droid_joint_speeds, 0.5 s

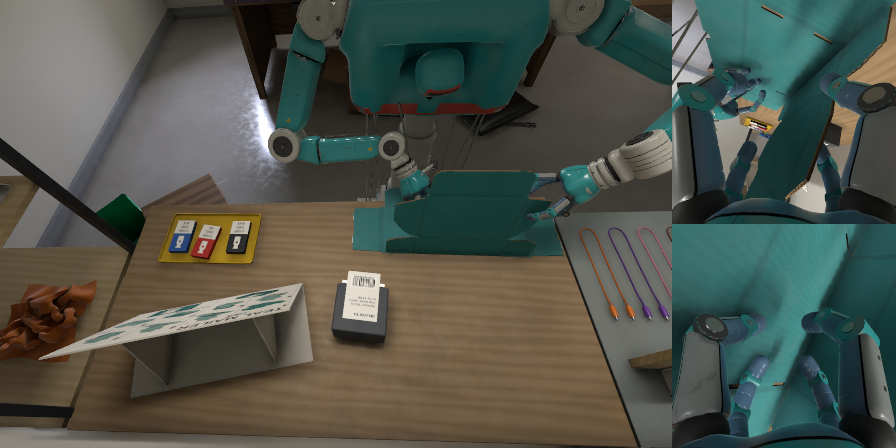R joints 29 26 -73 120 -3 -64 95, 332 21 29, 55 53 -64, 82 -20 55, 44, tips 0 -29 122, 29 0 123, 0 29 123, -29 0 123. L joints 33 70 -38 117 104 -64 -70, 375 228 151, -1 -64 -77, 35 72 -60, 81, tips 0 47 123, 47 0 123, 0 -47 123, -47 0 123. Torso joints 478. Base. Camera 848 -140 810, -51 -11 -85, -8 99 -7

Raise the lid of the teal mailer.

[0.00, 0.00, 0.00, 0.00, 0.00, 0.00, 0.00, 0.60, 0.000, 0.002, 0.003, 0.000, 0.000, 0.000, 0.000, 0.000, 0.000, 0.000, 0.000, 0.000, 0.17, -0.16, -0.04, -0.37, 0.15, -0.13, 0.30, 0.36, 0.000, 0.000, 0.000, 0.000, 0.000, 0.000, 0.000, 0.000, 0.000, 0.000, 0.000, 0.000, 0.000, 0.000, 0.000, 0.000]
